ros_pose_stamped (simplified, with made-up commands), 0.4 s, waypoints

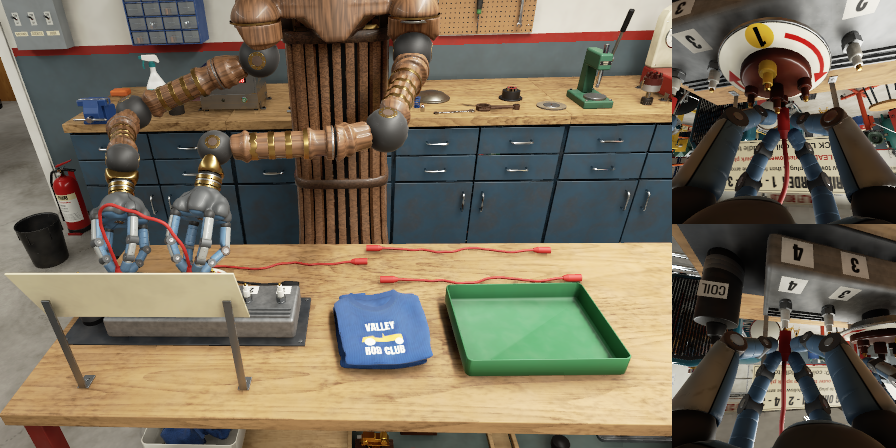R 775 -500 158, 78 13 -62, 29 79 54, 21, tips 0 -25 179, 26 0 179, 7 15 181, -10 -8 178. L 818 -311 184, 70 -13 -70, -33 81 -48, 20, tips 0 26 179, 29 2 181, 7 -13 176, -13 7 176. Base. Camera 1666 49 787, -86 -4 -51, -3 100 -3
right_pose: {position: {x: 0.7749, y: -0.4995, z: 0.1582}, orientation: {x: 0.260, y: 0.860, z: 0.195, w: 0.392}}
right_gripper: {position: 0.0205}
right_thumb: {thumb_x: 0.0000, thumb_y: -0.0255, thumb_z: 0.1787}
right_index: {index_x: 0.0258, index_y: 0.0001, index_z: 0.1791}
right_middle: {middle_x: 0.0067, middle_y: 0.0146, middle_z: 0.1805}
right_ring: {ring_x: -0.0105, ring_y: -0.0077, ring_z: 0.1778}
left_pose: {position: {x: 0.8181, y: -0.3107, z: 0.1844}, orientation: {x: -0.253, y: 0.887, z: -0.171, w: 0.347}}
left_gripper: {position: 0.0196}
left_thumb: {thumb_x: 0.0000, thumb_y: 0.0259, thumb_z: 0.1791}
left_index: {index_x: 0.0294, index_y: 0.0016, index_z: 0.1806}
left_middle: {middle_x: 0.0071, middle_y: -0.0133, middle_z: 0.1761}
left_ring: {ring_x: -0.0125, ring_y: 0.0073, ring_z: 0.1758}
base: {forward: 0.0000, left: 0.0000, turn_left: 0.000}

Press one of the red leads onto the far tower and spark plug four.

right_pose: {position: {x: 0.7747, y: -0.4993, z: 0.1501}, orientation: {x: 0.260, y: 0.860, z: 0.195, w: 0.393}}
right_gripper: {position: 0.0056}
right_thumb: {thumb_x: 0.0000, thumb_y: -0.0261, thumb_z: 0.1793}
right_index: {index_x: 0.0255, index_y: 0.0000, index_z: 0.1789}
right_middle: {middle_x: -0.0010, middle_y: -0.0029, middle_z: 0.1705}
right_ring: {ring_x: 0.0009, ring_y: 0.0025, ring_z: 0.1716}
left_pose: {position: {x: 0.8174, y: -0.3115, z: 0.1830}, orientation: {x: -0.256, y: 0.931, z: -0.113, w: 0.236}}
left_gripper: {position: 0.0044}
left_thumb: {thumb_x: 0.0000, thumb_y: 0.0259, thumb_z: 0.1783}
left_index: {index_x: 0.0292, index_y: 0.0016, index_z: 0.1806}
left_middle: {middle_x: -0.0021, middle_y: 0.0013, middle_z: 0.1676}
left_ring: {ring_x: 0.0021, ring_y: -0.0023, ring_z: 0.1670}
base: {forward: 0.0000, left: 0.0002, turn_left: 0.000}
